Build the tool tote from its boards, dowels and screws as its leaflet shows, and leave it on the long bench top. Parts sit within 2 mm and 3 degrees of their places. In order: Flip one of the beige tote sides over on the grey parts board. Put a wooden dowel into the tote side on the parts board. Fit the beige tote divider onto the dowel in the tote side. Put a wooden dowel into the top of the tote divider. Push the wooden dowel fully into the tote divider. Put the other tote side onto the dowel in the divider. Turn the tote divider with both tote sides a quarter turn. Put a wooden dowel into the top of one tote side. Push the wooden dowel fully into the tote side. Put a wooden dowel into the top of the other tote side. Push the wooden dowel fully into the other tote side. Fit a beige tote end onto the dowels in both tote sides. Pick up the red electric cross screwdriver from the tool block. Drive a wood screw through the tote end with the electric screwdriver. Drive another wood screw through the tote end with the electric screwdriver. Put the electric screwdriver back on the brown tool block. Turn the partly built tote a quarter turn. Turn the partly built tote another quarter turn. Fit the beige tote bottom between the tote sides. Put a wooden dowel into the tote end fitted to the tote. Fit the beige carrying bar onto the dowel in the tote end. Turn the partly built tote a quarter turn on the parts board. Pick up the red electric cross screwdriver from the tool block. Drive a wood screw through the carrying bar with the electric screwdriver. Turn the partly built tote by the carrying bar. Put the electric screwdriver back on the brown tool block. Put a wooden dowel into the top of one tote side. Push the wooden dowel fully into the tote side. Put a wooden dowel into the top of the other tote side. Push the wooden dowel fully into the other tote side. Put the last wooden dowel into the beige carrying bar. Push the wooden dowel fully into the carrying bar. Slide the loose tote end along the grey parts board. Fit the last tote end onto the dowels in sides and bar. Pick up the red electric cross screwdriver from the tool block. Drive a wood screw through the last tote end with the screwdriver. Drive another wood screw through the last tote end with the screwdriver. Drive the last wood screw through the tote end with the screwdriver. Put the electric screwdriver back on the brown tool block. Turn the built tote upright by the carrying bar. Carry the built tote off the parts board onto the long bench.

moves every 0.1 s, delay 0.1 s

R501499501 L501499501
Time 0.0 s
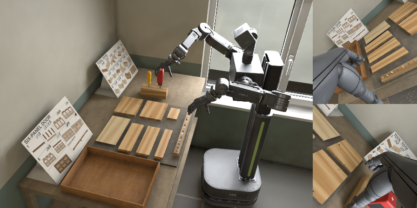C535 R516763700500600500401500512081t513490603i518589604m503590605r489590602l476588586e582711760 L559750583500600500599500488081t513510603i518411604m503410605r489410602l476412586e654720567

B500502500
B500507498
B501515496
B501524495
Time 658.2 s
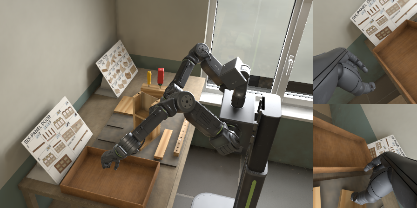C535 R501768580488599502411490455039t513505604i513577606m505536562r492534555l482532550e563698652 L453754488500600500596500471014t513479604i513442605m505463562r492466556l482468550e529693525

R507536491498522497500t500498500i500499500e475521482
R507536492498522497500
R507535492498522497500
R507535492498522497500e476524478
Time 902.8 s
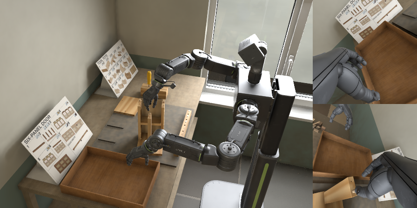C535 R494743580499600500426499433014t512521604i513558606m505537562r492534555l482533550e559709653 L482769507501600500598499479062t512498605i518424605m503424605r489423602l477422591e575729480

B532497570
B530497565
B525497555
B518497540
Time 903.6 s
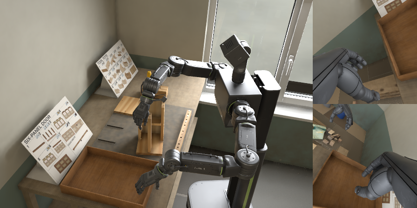C535 R486744546500600500447500415014t512521604i513558606m505537562r492534555l482533550e529709635 L493769472501600501600499506062t512498605i518424605m503424605r489423602l477422591e592729471

hold
hold
hold
hold
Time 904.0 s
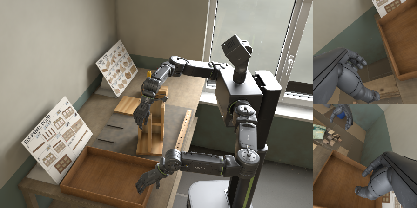C535 R486744546500600500447500415014t512521604i513558606m505537562r492534555l482533550e529709634 L494769473501600501600499505062t512498605i518424605m503424605r489423602l477422591e591729471

hold
hold
Rt500496501i500505501m500500504r500499501
Rt500486502i500516501m499505521r499498513l501498506
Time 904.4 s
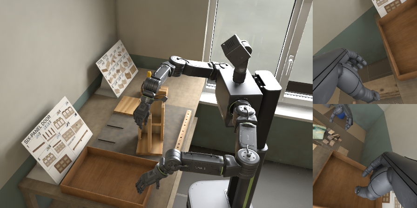C535 R486743546500600500447500415014t512521604i513558606m505537562r492534555l482533550e529709634 L494769473501600501600499506062t512498605i518424605m503424605r489423602l477422591e592729471

Rt500476501i503523500m498526538r498510535l501502524
Rt501474498i504524498m498548536r497542544l497524539
Rt501482497i505516498m499542521r498555531l492548531
Ri503508498m501526504r500539511l493547512
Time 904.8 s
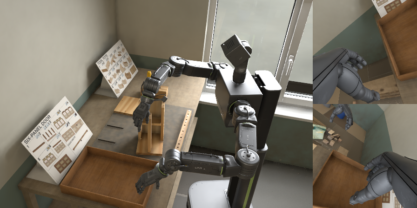C535 R486744546500600500447500415048t512503606i514577607m503550594r491536582l484532567e529709634 L494769473501600501600499506062t512498605i518424605m503424605r489423602l477422591e591729471

Rt500496499m501512499r501518499l496532495
Rr500509499l501511495
R501499503l501507496
R500499509500502500500m500501500l501506497
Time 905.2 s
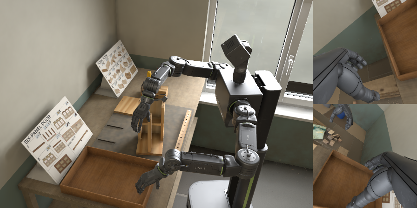C535 R486744546500600500447500415081t513490603i518587605m504589605r490587602l475582589e529709634 L494769473501600501600499506062t512498605i518424605m503424605r489423602l477422591e592729471

R498499518500504500500
R494500532500508499500
R490500546500511498500
R488499557501514498500e497494544
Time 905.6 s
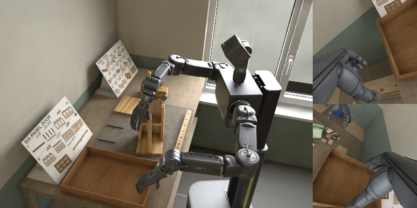C535 R485744551500600500443500418081t513489603i518588605m504590605r489590602l476588586e528709639 L494769473501600501600499506062t512498605i518424605m503424605r489423602l477422591e592729471

R486499564501516498500e500493548
R486499566501517498500e503493549
R486500567501517498500e505496548
R486499566501517497500e507496544 L501499501
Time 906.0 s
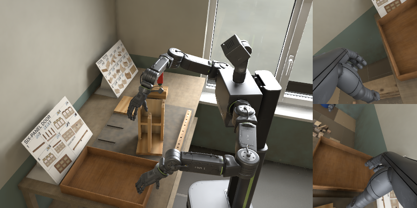C535 R480744571502600500429502429081t513489603i518588605m504590605r489590602l476588586e528707656 L494769473501600501600499506062t512498605i518424605m503424605r489423602l477422591e592729471

R485499567501516497500
R485499567501517497500
R485499567502517498500
R486499567502517498500
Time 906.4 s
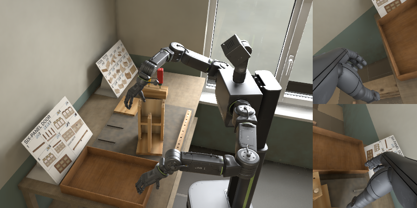C535 R476744591505600500418504443081t513489603i518588605m504590605r489590602l476588586e531706672 L494769473501600501600499506062t512498605i518424605m503424605r489423602l477422591e591729471

R486500566502516498500e513501533
R486500567501517498500e514500531
R485500566501517498500
R485499567501517498500
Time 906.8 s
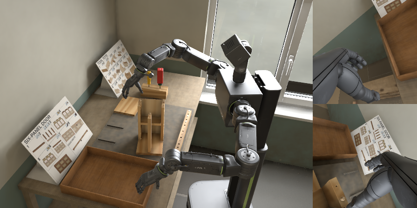C535 R470744617508600500408507463081t513489603i518588605m504590605r489590602l476588586e536706685 L494769473501600501600499506062t512498605i518424605m503424605r489423602l477422591e592729471

R485499567501517498500
R486499567501517498500
R486500567501517498500e511502517
R486499567501516498500e510500514
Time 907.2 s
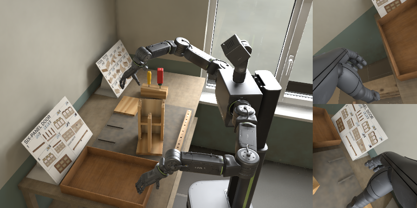C535 R465744639510599499402510482081t513489603i518588605m504590605r489590602l476588586e540708693 L494769473501600501600499506062t512498605i518424605m503424605r489423602l477422591e591729471

R486500566502516498500
R486503564502516498500
R487508560502516498500
R489520552501513499500
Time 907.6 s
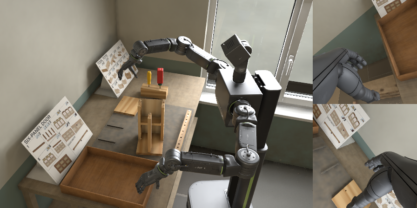C535 R461744659513599498401513499081t513489603i518588605m504590605r489590602l476588586e544709698 L494769473501600501600499506062t512498605i518424605m503424605r489423602l477422591e591729471

R491532543501511499500
R494546533501508500500
R495556525501507500500e499521505
R496562521501505500500e499523504
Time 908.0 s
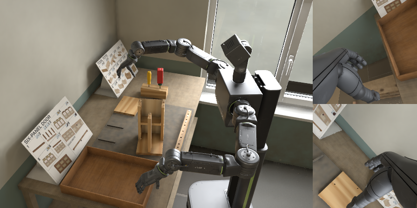C535 R456753678514599496402515516081t513489603i518588605m504590605r489590602l476588586e544714701 L494769473501600501600499506062t512498605i518424605m503424605r489423602l477422591e591729471

R497564519500505500500e495525501
R497564519500505500500e495526499
R497564519500505500500e493527496
R497563519500505500500e491527493
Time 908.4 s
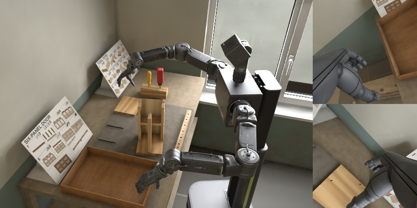C535 R455775685515599496404515522081t513489603i518588605m504590605r489590602l476588586e544722702 L494769473501600501600499506062t512498605i518424605m503424605r489423602l477422591e591729471

R496562519500504500500
R493558517500504500500
R491552515501503500500
R487542511
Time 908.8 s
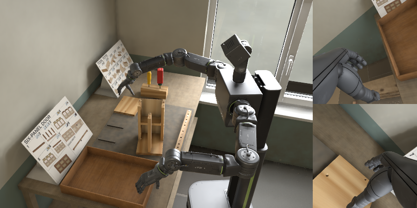C535 R453794690515599495405516526081t513489603i518588605m504590605r489590602l476588586e541731699 L494769473501600501600499506062t512498605i518424605m503424605r489423602l477422591e592729471

R486532508
R488522505
R492514503
hold
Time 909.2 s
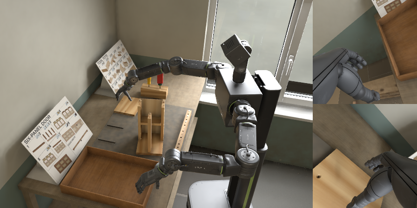C535 R448810695516599495406516529081t513489603i518588605m504590605r489590602l476588586e536741690 L493769473501600501600499506062t512498605i518424605m503424605r489423602l477422591e592729471

hold
R501500500
hold
hold
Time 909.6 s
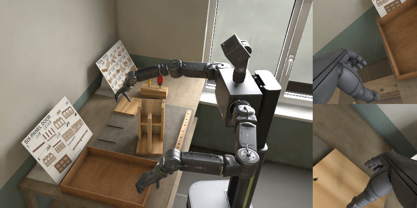C535 R447811695515599496406516529081t513489603i518588605m504590605r489590602l476588586e535743687 L494769473501600501600499506062t512498605i518424605m503424605r489423602l477422591e592729471

hold
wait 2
R502498500
R503498499
hold
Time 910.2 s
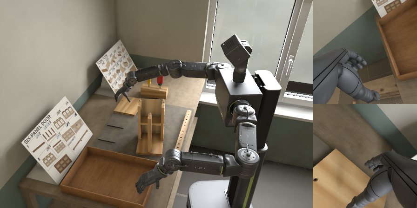C535 R447812695515599496405516529081t513489603i518588605m504590605r489590602l476588586e534743687 L494769473501600501600499506062t512498605i518424605m503424605r489423602l477422591e592729471

hold
hold
R502500500
R502502500
R502505501
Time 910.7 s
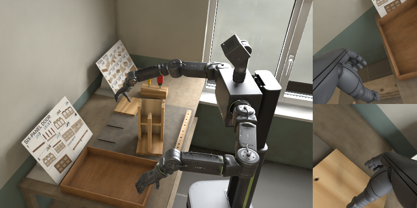C535 R447811695515599496405516529081t513489603i518588605m504590605r489590602l476588586e535743688 L494769473501600501600499506062t512498605i518424605m503424605r489423602l477422591e592729471

R502510501
R502514501499501500500
R502514501
R503512501
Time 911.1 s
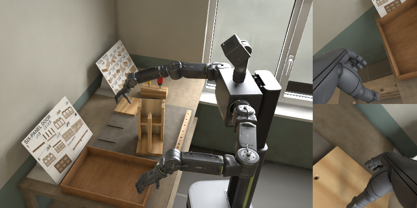C535 R447814695515599496406516529081t513489603i518588605m504590605r489590602l476588586e534745686 L494769473501600501600499506062t512498605i518424605m503424605r489423602l477422591e592729471

R505507500
R507503499
R513500498
R518499496
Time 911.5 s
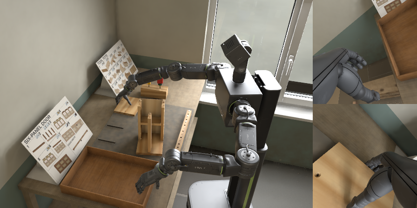C535 R448818695515599495406516529081t513489603i518588605m504590605r489590602l476588586e534747685 L494769473501600501600499506062t512498605i518424605m503424605r489423602l477422591e592729471

R526499494e516482533
R532499491
R536500490
R537499490
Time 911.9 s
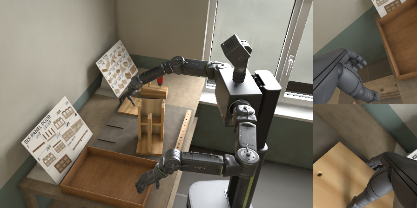C535 R456818692515599495406515530081t513489603i518589604m504590605r489590602l476588586e540741696 L494769473501600501600499506062t512498605i518424605m503424605r489423602l477422591e592729471

R537499489
R537499490
R536500489
R536500490
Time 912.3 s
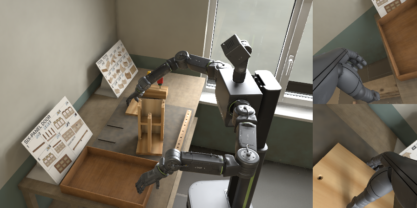C535 R468818689514599495406515530081t513489603i518589604m504590605r489590602l476588586e548737706 L494769473501600501600499506062t512498605i518424605m503424605r489423602l477422591e591729471

R536500490e516494515
R537499490
R537499489i499501500
R537500489
